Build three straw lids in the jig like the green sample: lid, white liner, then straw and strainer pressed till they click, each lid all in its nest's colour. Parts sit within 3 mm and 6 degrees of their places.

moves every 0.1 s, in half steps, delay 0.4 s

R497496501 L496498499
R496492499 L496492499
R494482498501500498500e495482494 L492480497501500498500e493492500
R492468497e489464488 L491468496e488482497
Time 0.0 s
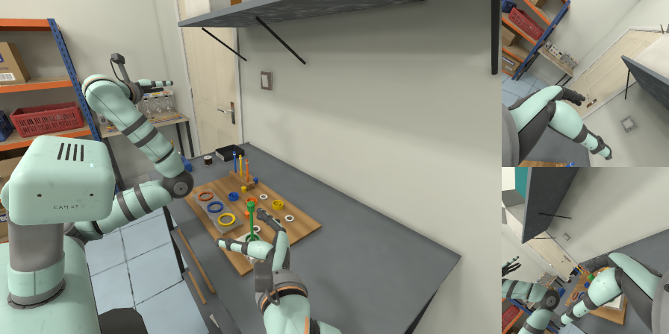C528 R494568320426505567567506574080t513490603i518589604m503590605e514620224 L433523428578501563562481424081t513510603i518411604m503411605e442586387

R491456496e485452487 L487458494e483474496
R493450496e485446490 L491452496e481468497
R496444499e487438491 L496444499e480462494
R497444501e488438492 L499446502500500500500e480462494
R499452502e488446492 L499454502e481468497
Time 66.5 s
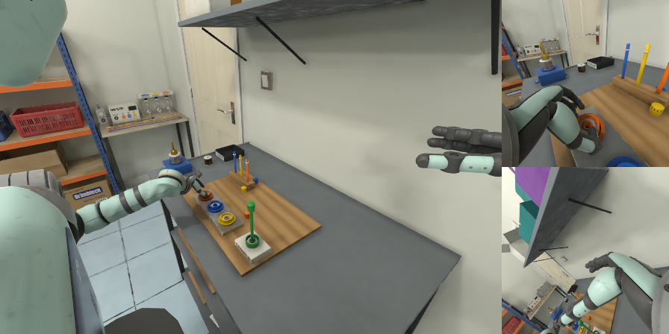C528 R546523299426505567567506574080t513490603i518589604m503590605e554566195 L452620429558577528541502409025t513487590i513436592m505463557e373602359

L578452530507474491500e619496523
L567462525507478491500e600488518
L554472519507482493500e577484514
L537482514505488495500
L524492510504492497500
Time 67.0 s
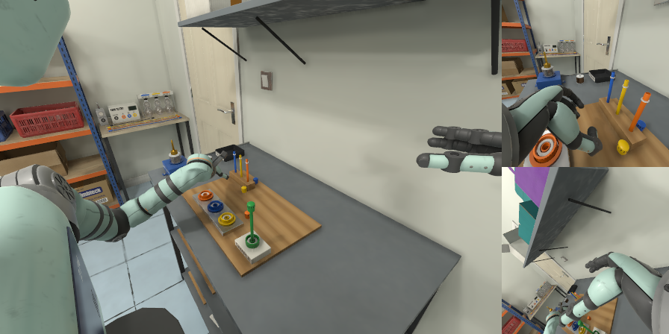C528 R547523300426505567567506574080t513490603i518589604m503590605e554566195 L472607438556570545562500421025t513487590i513435592m505463562e402606367

L511496504
hold
hold
hold
hold
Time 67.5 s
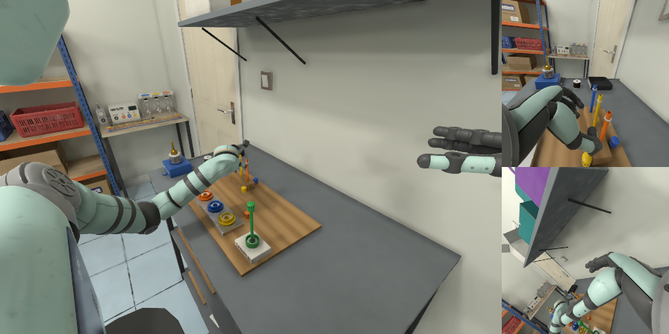C528 R547523299426505567567506574080t513490603i518589604m503590605e554566195 L486601444552564556573500432025t513487590i513434592m505463562e421603370

hold
L498498500
L496498501
hold
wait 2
L512512514t501496500i501505500
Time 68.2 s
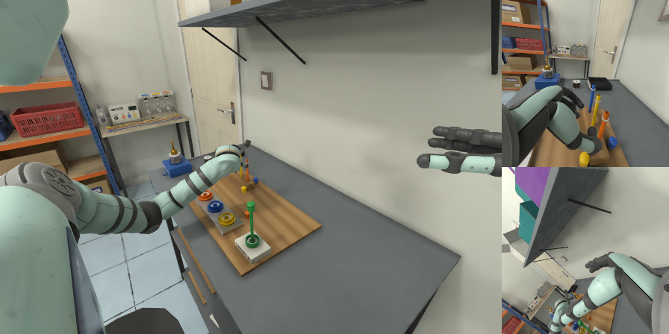C528 R547523299426505567567506574080t513490603i518589604m503590605e554566195 L486601444552564556573500432025t513487590i513434592m505463562e421603370

L525528530500500498500
L525528530i500505500
L520522523t500498500i500505500
L512512514i500505500
L505506505t500498500i501505500
L500500502t501496500i501505500
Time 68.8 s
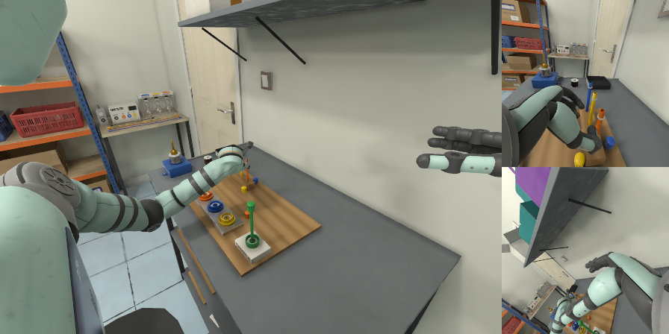C528 R547523299426505567567506574080t513490603i518589604m503590605e554566195 L489604447552564556573500432021t514485590i514438592m505463562e423602371

L500498500i501505500
Lt500496500i500505500
Lt500496500i500505500
Lt500496500i500505500
Lt500496500i500505500
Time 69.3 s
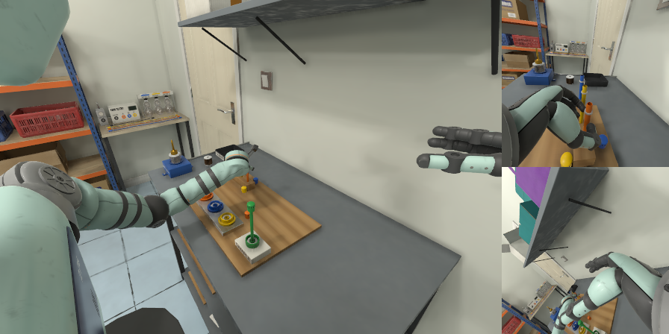C528 R547523299426505567567506574080t513490603i518589604m503590605e554566195 L492608451552564556573500432014t514481590i515445592m505463562e426600372

Lt500496500i500505500
Lt500496500i501505500
Lt500496500
Lt500500499i500502498
Lt500499498i500502497m500501500
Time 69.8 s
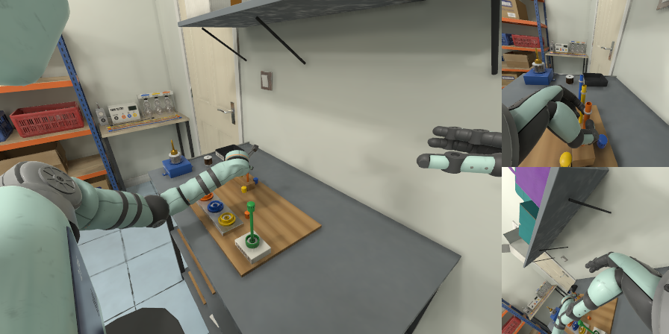C528 R547523299426505567567506574080t513490603i518589604m503590605e554566195 L493608451552564556573500432005t514475591i515452592m505463562e426600372

hold
Li500502499
Lm500501500
hold
Lm500501500
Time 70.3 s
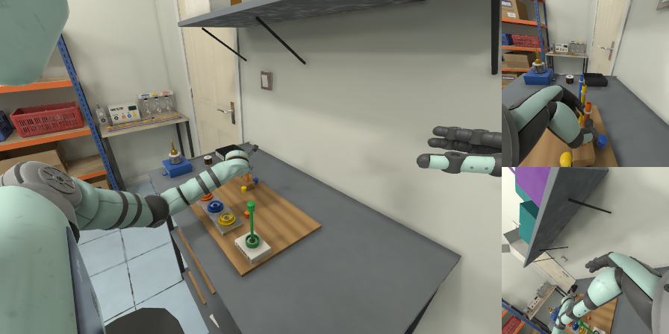C528 R547523299426505567567506574080t513490603i518589604m503590605e554566195 L493608451552564556573500432002t514474590i516455591m505464562e426600372

hold
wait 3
L498484498
L498468498e504488510
L498448498
L491438497500502500500
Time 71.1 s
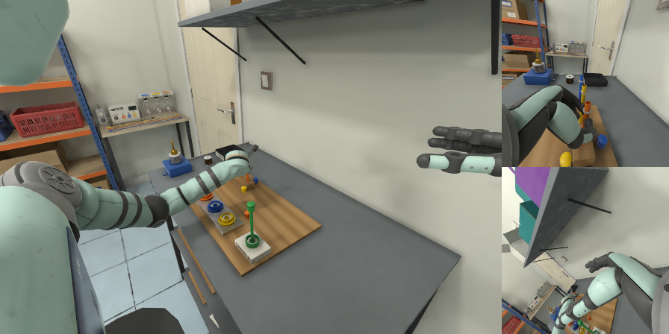C528 R547523299426505567567506574080t513490603i518589604m503590605e554566195 L493608451552564556573500432000t514473590i516455591m506465562e426600372

L467448483500510500500
L438462468500516502500
L423474462500520502500e414522494
L419480461500522500500e403516492
L418484459500522500500e404512485
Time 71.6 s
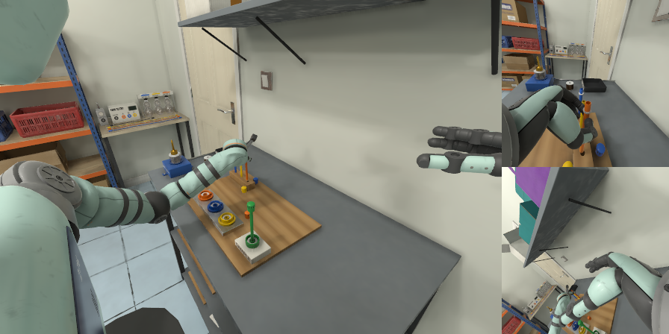C528 R547523299426505567567506574080t513490603i518589604m503590605e554566195 L491597450553564555572500431000t514473590i516455591m506465562e426598374

L420486458498522500500e403506479
L420488460498522502500e403500476
L422490460500520502500e402494472
L431494465500518500500
L445496473500514500500
